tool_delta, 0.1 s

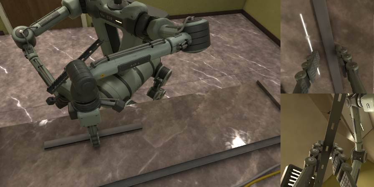R -204 481 520, 37 -91 -17, 83 41 -37, 19. L -112 557 317, 0 100 0, -26 0 97, 39. Camera 578, 4 75 66, 100 -5 0

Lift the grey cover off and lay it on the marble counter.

R500500500500500500481 L500501485
